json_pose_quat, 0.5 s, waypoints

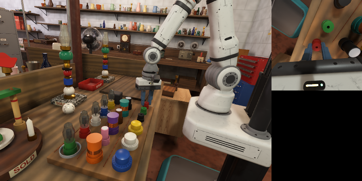R 359 154 55, -1 0 -100, 73 68 0, 25. Camera 167 747 340, 37 -86 -35, -90 -42 9
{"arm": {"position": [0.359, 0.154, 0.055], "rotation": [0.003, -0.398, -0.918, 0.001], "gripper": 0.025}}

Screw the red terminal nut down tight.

{"arm": {"position": [0.360, 0.154, 0.055], "rotation": [0.002, -0.822, -0.569, 0.000], "gripper": 0.000}}
